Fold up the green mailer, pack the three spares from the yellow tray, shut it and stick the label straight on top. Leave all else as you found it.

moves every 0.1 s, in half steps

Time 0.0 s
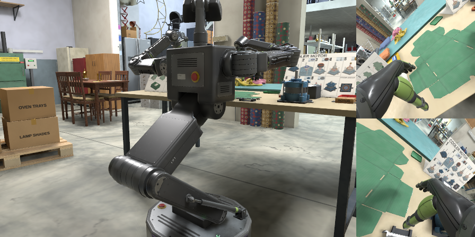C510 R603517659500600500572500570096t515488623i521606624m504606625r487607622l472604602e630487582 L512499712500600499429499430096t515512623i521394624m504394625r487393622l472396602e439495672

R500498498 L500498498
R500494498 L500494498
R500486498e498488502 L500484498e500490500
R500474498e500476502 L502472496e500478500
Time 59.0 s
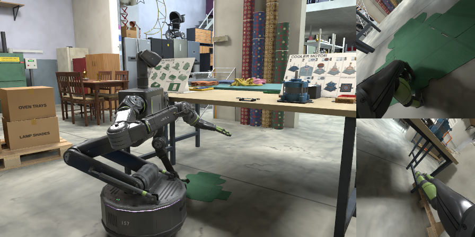C510 R535587563516598506593483532030t556604574i526643597m504653602r482645597l460623585e442564513 L502742743500600499456499410024t517483607i518433607m506456574r490460566l479461559e465625711

L502502506i500504501
L502502506i500504501m500500501
L502502506i500504501
L502502502i500504501
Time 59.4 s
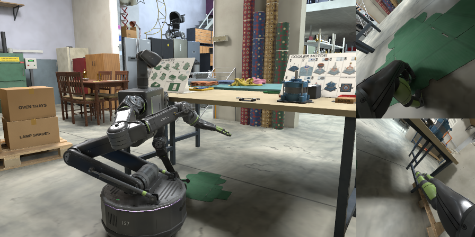C510 R535587563516598506593483532030t556604574i526643597m504653602r482645597l460623585e442564513 L502742744500600499456499410022t517484607i518436607m506456574r490460566l479461559e466625712

Li500504501
Li500504501
Li501504501
Li501504501
Lt499501500i500502500
Lt499497500i500502499m500500499
Lt499493500i500504498m500500497r500500498l500499498
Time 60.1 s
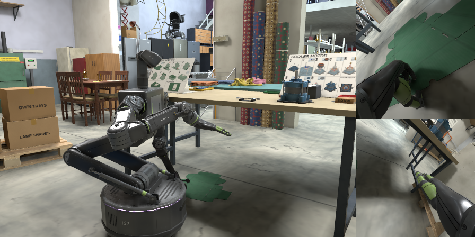C510 R535587563516598506593483532030t556604574i526643597m504653602r482645597l460623585e443564513 L502742744500600499456499410021t516485608i518441607m506456574r490460566l479461559e466625712

Lt500490499i501507497r500500497l501500497
Lt500495500i500503499m500500497r500500497l501500497
Lt501497498i500504501m500500497r500500497l500500498
Lt501498498m500500497l500499498
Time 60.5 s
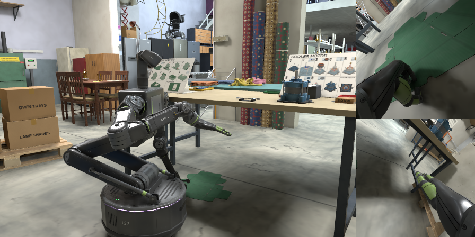C510 R535587563516598506593483532030t556604574i526643597m504653602r482645597l460623585e442564513 L502743744500600499456499410011t516477607i519445605m506457570r490460563l479461556e466625712

Lt501497498i500503501r500499498
L498498498t500498499i500501501r500499499
L494492494502502500500t499502501i498491503m500500502r500500501l500500502
L491488491504502500500t499508502i497479503m500500505r500500504l500502503
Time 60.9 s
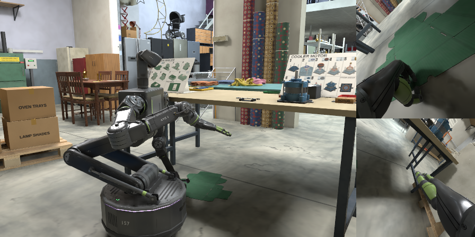C510 R535587563516598506593483532030t556604574i526643597m504653602r482645597l460623585e442564513 L502742744500600500456500410009t517476606i519446607m506457568r491460561l479460555e464625711

L489488485504500498500t499510502i497475502m500500505
L491492483504500498500r499499503l500501502
L491496485504500498500m500500502r499500502
L497500490504500498500l500500501
